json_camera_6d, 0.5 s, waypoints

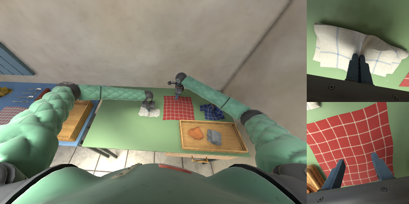R 215 -58 960, -1 61 79, 11 -79 61, 55. L -43 78 990, 0 61 80, 99 9 -7, 2. Base. Head 0 52. Camera 1668, 0 -61 -79
{"right": {"position": [0.215, -0.058, 0.960], "rotation": [-0.994, -0.092, 0.064, 0.112, -0.787, 0.607], "gripper": 0.055}, "left": {"position": [-0.043, 0.078, 0.990], "rotation": [0.111, -0.791, 0.602, 0.994, 0.087, -0.068], "gripper": 0.002}, "base": [0.000, 0.000, 0.000], "head": [0.000, 0.907]}

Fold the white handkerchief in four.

{"right": {"position": [0.215, -0.058, 0.960], "rotation": [-0.994, -0.091, 0.065, 0.112, -0.787, 0.607], "gripper": 0.055}, "left": {"position": [-0.043, 0.046, 0.950], "rotation": [0.119, -0.785, 0.609, 0.993, 0.094, -0.073], "gripper": 0.000}, "base": [0.000, 0.000, 0.000], "head": [0.000, 0.907]}
